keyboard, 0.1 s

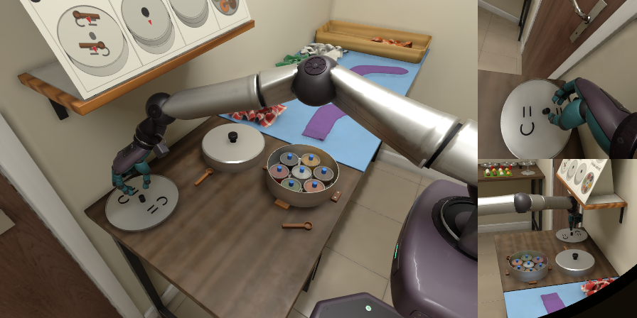R -289 559 511, 0 100 0, -93 0 -36, 25, tips 15 27 125, 23 67 125, 6 67 125, -10 40 65, -21 39 60. Base. Camera 1465, -2 67 74, 100 3 0

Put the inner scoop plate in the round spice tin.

> f8
